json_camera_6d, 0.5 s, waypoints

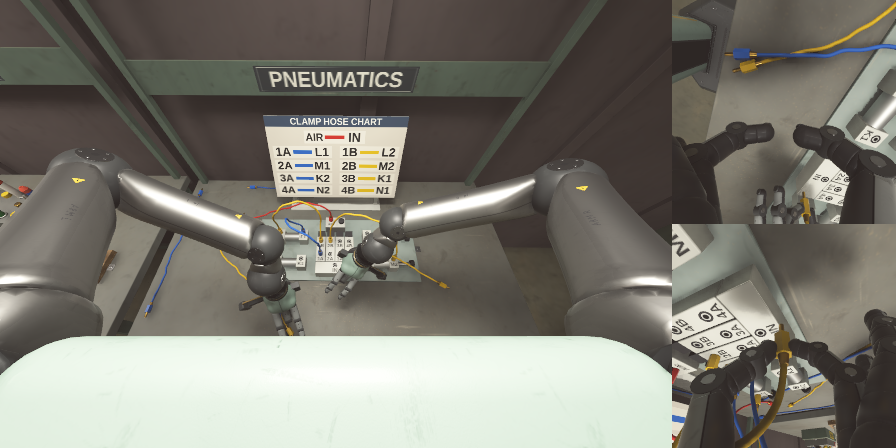R 22 154 735, -33 42 85, -34 79 -52, 7, tips 0 -14 143, 23 78 145, 0 11 145, -23 77 145. L -144 232 658, -1 53 85, -32 -81 50, 15, tips 0 17 129, 23 -102 129, 0 -16 130, -23 -98 133. Base. Head 0 57. Camera 817, 0 -54 -84
{"right": {"position": [0.022, 0.154, 0.735], "rotation": [0.880, 0.460, 0.119, -0.340, 0.785, -0.518], "gripper": 0.007, "thumb": [0.000, -0.014, 0.143], "index": [0.023, 0.078, 0.145], "middle": [0.000, 0.011, 0.145], "ring": [-0.023, 0.077, 0.145]}, "left": {"position": [-0.144, 0.232, 0.658], "rotation": [-0.948, 0.264, -0.178, -0.318, -0.806, 0.499], "gripper": 0.015, "thumb": [0.000, 0.017, 0.129], "index": [0.023, -0.102, 0.129], "middle": [0.000, -0.016, 0.130], "ring": [-0.023, -0.098, 0.133]}, "base": [0.000, 0.000, 0.000], "head": [0.000, 0.999]}

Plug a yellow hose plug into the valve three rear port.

{"right": {"position": [0.031, 0.066, 0.791], "rotation": [0.878, 0.464, 0.115, -0.347, 0.783, -0.515], "gripper": 0.000, "thumb": [0.000, 0.015, 0.126], "index": [0.023, 0.077, 0.145], "middle": [0.000, -0.030, 0.114], "ring": [-0.023, 0.077, 0.145]}, "left": {"position": [-0.145, 0.232, 0.658], "rotation": [-0.948, 0.264, -0.178, -0.318, -0.806, 0.499], "gripper": 0.015, "thumb": [0.000, 0.017, 0.129], "index": [0.023, -0.103, 0.130], "middle": [0.000, -0.016, 0.130], "ring": [-0.023, -0.102, 0.129]}, "base": [0.000, 0.000, 0.000], "head": [0.000, 0.999]}
